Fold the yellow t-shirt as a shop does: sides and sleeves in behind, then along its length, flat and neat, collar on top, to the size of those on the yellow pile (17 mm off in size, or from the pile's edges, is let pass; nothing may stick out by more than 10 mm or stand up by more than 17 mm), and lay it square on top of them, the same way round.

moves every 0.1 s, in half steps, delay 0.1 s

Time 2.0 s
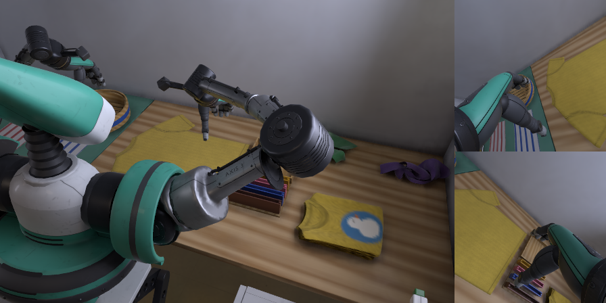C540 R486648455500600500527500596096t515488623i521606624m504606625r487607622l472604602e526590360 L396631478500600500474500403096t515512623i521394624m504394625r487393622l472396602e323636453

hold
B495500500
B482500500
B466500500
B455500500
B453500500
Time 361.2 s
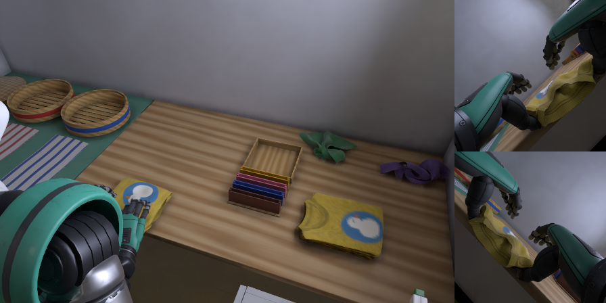C540 R431700411514564576492424565074t515502624i521591626m504591626r488592622l472593608e460666284 L404700423540564566451575456074t515498624i521409625m504409626r487408622l473407608e323663318

R502488505497500501500e482500495 L504492505e493504508
R501488507497500501500 L503492506497500501500e493504508
R501490507497500501500 L503492506496502503500e495504509
R501492507497500501500 L504494505e496504507
Le498502503
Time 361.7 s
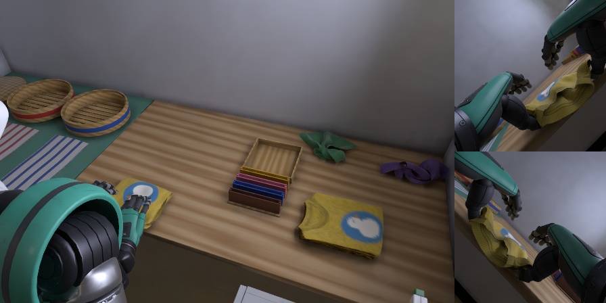C540 R431697412514566574493426567074t515502624i521591626m504591626r488592622l472593608e454667282 L405698425539566564449573455074t515498624i521409625m504409626r487408622l473407608e321664321

hold
hold
hold
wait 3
R501502498t500506500i500496500m500495500r500495500l500496501 L498500499t500495500i500506500m500505500r500505500l500504501
R500504496 L497502498
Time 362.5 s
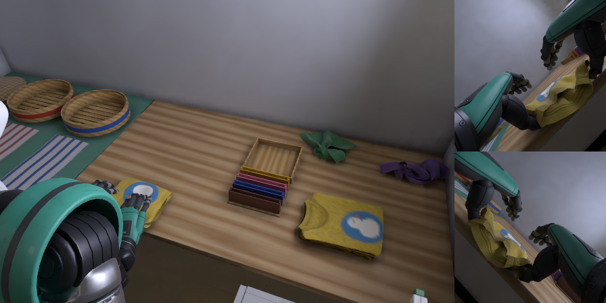C540 R431697413514566574493426567074t515502624i521591626m504591626r488591622l472593608e454666282 L405698425539567564449573455073t515497624i521409625m504409626r487408622l473407608e321664321

R500504496t500506500i500496500m500495500r500495500l500495501 L497504498t500495500i500506500m500505500r500505500l500505501
R500504496t500505500i500496500m500495500r500495500l500494500 L497504498t500495500i500506500m500505500r500505500l500506500
R500504496t500505500i500496500m500495500r500495500l500494500 L497504496t500495500i500506500m500505500r500505500l500506500
R500504496t500505500i500496500m500495500r500495500l500495500 L497504496t500495500i500505500m500505500r500505500l500505500
R500504496t500504500i500496500m500495500r500495500l500495500 L497504496t500495500i500505500m500505500r500505500l500505500
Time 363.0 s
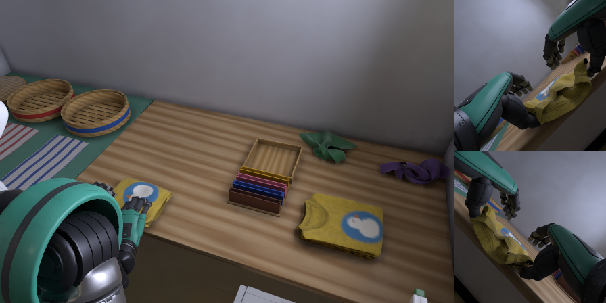C540 R431698412514566574493426567058t515510624i521585626m504583626r488583622l472584609e456666282 L404699424539567564449573455057t515490624i521419625m504417626r487416622l473417609e321664320

R500504496t500504500i500495500m500495500r500495500l500494500 L497504498t500496500i500505500m500506500r500505500l500505500
R500504496t500504500i500495500m500494500r500495500l500495500 L495504497t500496500i500505500m500506499r500505500l500505500
R500504496t500504500i500495500m500494500r500495500l500495500 L495504497t500496500i500505500m500506499r500505500l500505500
R500504496t499504500i500495500m500494500r500495500l500495500 L497504498t500496500i500504500m500505500r500505500l500505500
R500504496t499504500i500494500m500494500r500495500l500495500 L497504498t500496500i500504500m500504500r500505500l500505500
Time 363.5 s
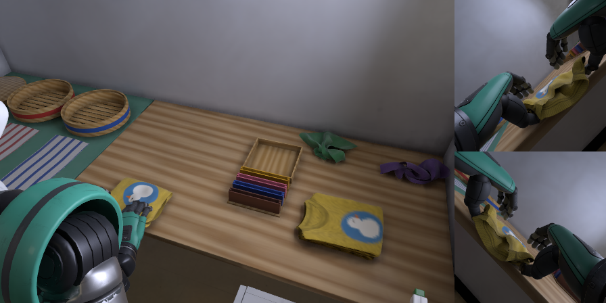C540 R431700410514566574493426567045t516516624i521578626m504574626r488576622l472576609e457666282 L403700423539567563449573455043t515484624i521426625m504426625r487424622l473424609e321663319

R500504496t500504500i500494500m500494500r500495500l500495500 L497504496t500496500i500504500m500504500r500505500l500505500
R500504496t500504500i500494500m500494500r500495500l500495500 L497504496t499495500i500504500m500505500r500505500l500505500
R500504496t500504500i500494500m500494500r500495500l500495500 L497504498t499495500i500504500m500505500r500505500l500505500
R500504496t500504500i500494500m500494500r500495500l500495500 L497504498t500495500i500504500m500505500r500505500l500505500
R500504496t500505500i500494500m500494500r500495500l501495500 L497504496t500495500i500504500m500505500r500505500l500505500
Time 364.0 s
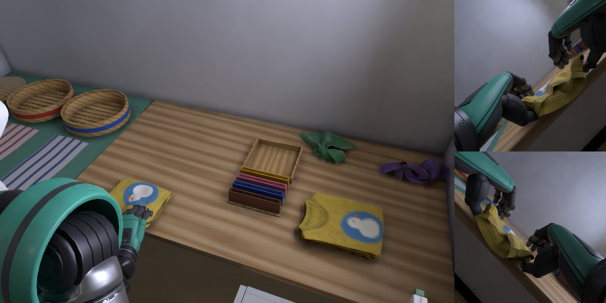C540 R431701409514566574493426567029t515522624i521568626m504565626r488568622l472567609e458665281 L402701422539566564449573455030t515478624i521433625m504433625r487432622l472432609e321663318

R500504496t500505500i500494500m500494500r500495500l501495500 L497504496t500495500i500504500m500505500r500505500l500505500
R500504496t500505500i500494500m500494500r500495500l500495500 L497504496t500495500i500504500m500505500r500505500l500505500
R500504496t500505500i500494500m500494500r500495500l500495500 L497504498t500495500i500504500m500505500r500505500l500505500
R502504497t500505500i500493500m500494500r500495500l500495500 L497504498t500494500i500505500m500505500r500505500l500505500e496500500
R502502497t500505500i500493499m500494499r500495500l500495500 L497504498t500494500i500505500m500505500r500505500l500505500e497498498
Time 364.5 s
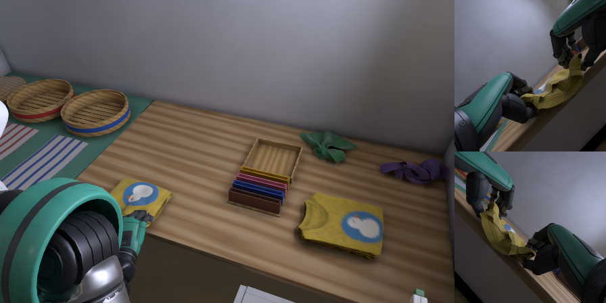C540 R432702408514566574493426567013t515529624i521559626m504555626r488560622l472559609e460665281 L402703422539567564449573455016t515471625i521439625m504441625r487440622l472441609e321662318

R500502496t500505500i500493499m500494499r500494500l500495500 L497504496t500494500i500505500m500505500r500505500l500505500e499498497
R498504495t500506500i500494499m500495499r500494500l500495500 L497504496t500494500i500505500m500506500r500506500l500505500e499498497
R500506496t500507500r500494500l500495500 L495504497t500493500i500506500m500506500r500506500l501505500e499498497
R500502496t500506499i500494498r500494500l500496500 L497502498t500491499i500507499m500507499r500506500l501504500e499498497
Rt501517495i499491497m501494498 L498500499t500495498i500508498m500507498r500505500e501498498
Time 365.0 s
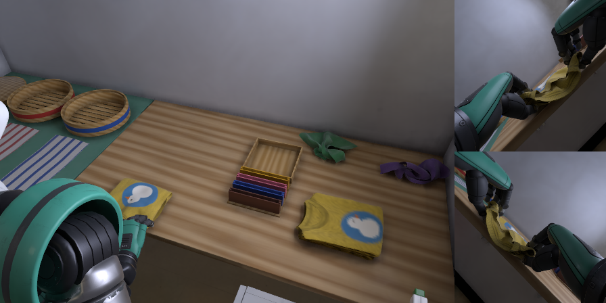C540 R432703407514566574493427567003t515533626i521552626m504550626r488550622l472551609e461664281 L400704421539567563449573455006t515467626i521445627m504447627r487449622l472449609e321661317

R500500500t503530487i498484493m501490495 Lt500491498i499506498m501504498
Rt504539481i497479490m501487493 Lt502478493i499510496m501507496
Ri498479490 Lt503465486i498516493m501510494
R500500500 L500500500t505457479i498522490m501513493
hold
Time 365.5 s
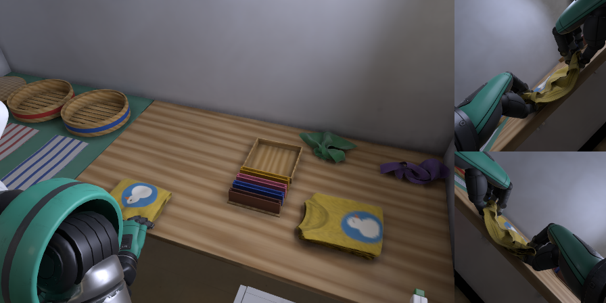C540 R432703407514566574493427567001t516535625i521551626m506550627r488547622l472549609e461664281 L400704421539567563449573455003t515465626i522446626m502448627r487453622l473451609e321661317

hold
Lm504513493
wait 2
R499492502 L499492502
R501482503 L501482503
R503476504 L503476504
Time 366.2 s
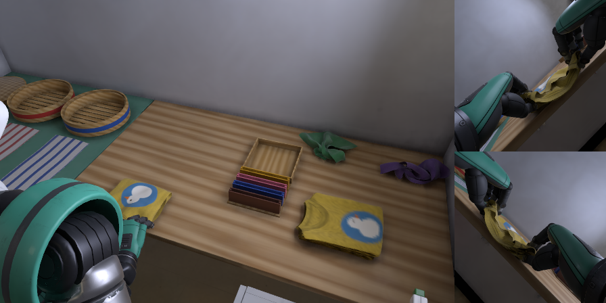C540 R432701407514566574493426567001t516535625i521551626m507550627r488547622l472549609e461664280 L400702421539566564449573455002t514464626i520445627m501448627r487453622l473451609e320661317

R502474505 L502474505
R502470508 L503470506
R504470509 L502468508
R504468509 L503468511
R505466512 L505468512
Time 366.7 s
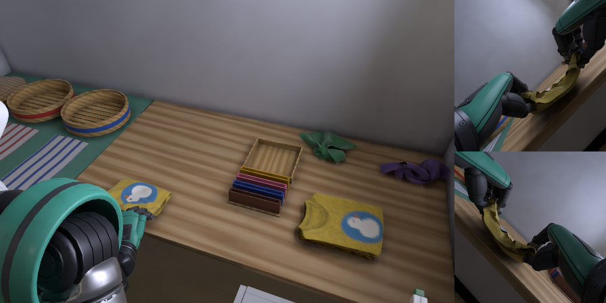C540 R433695409514566574493427567001t516535625i521551626m507550627r488547622l472549609e458664279 L401695423539567564449573455002t514464626i520445627m501448627r487453622l473451609e318661318

R504466514e473504499 L505466512
R505468516 L504468514
R505470516 L505468516
R508470518 L508470518
R510470519499500502500 L508472518497500501500
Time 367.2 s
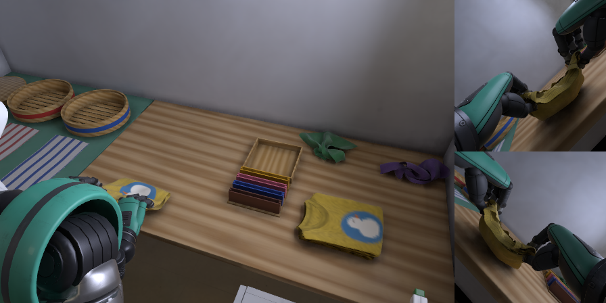C540 R434686413514566574493426567001t516535625i521551626m507550627r488547622l472549609e453665279 L402687427539567564449573455002t514464626i520445627m501448627r487453622l473451609e314663323

R508474518497500501500 L508474518
R505476519 L508476518
R506478517 L506478517
R507482516499500502500 L506480515
R504484514 L505484512
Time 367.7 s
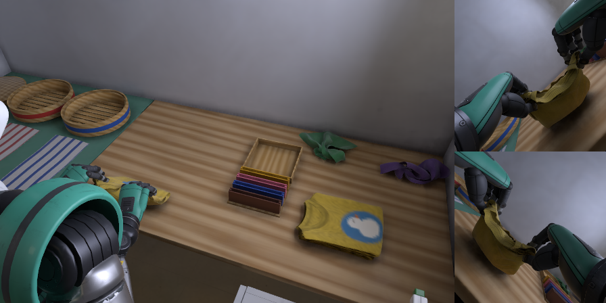C540 R436680418514567573493427568001t516535625i521551626m507550627r488547622l472549609e461667286 L404681432539567563449573454002t514464626i520445627m501448627r487453622l473451609e312667332

L502492508
hold
hold
hold
R502500501
hold
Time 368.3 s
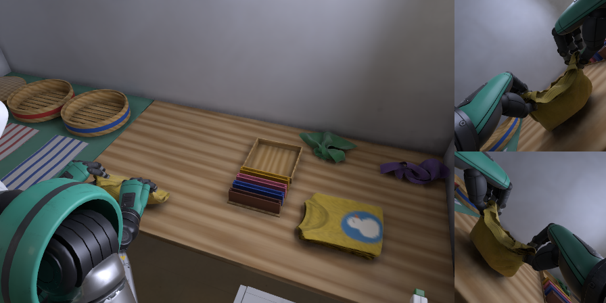C540 R436678419513568573494427569001t516535625i521551626m507550627r488547622l472549609e463668288 L405679433539567563449573454002t514464626i520445627m501448627r487453622l473451609e312668334

R502498501 L502498501497500501500
R504490509498500499500 L505492507
R506484517 L507484516
R510480524497500501500 L511480522499500502500
R511476525 L511476525496500503500
